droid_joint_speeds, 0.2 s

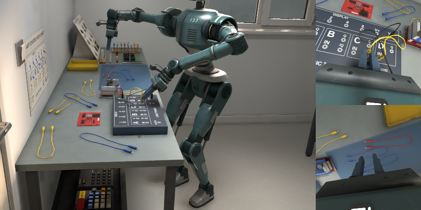R joints 105 87 -98 117 -95 93 -116, 380 -428 192, 12 -10 -99, -58 -82 1, 26. L joints 93 54 -119 110 -138 29 -123, 535 181 78, 61 -35 -71, -50 -87 0, 9. Torso joints 384. Base. Camera 1437 1415 628, -58 -73 -36, -79 61 4

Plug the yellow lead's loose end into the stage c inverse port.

[0.00, 0.00, 0.00, 0.00, 0.00, 0.00, 0.00, 0.77, -0.04, 0.01, 0.01, 0.00, -0.05, 0.00, 0.02, 1.00, 0.000, 0.000, 0.000, 0.00]
